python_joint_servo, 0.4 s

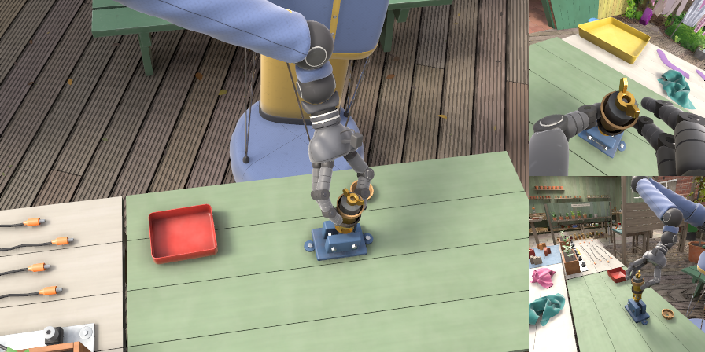R joints 121 21 -115 131 -53 -36 -118, 716 90 181, 70 34 -63, 59 -78 22, 45, tips 0 -30 175, 15 49 178, -15 25 179. Torso joints 535. Camera 1254 -59 1171, -52 -3 -86, -8 100 1
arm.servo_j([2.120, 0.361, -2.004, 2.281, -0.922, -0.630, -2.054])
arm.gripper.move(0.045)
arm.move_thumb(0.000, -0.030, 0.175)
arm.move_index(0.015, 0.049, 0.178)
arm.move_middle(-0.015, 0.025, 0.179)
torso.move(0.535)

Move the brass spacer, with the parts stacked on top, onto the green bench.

arm.servo_j([2.213, 0.385, -1.952, 2.277, -0.951, -0.509, -2.034])
arm.gripper.move(0.030)
arm.move_thumb(0.000, -0.019, 0.172)
arm.move_index(0.015, 0.050, 0.178)
arm.move_middle(-0.015, 0.010, 0.174)
torso.move(0.536)
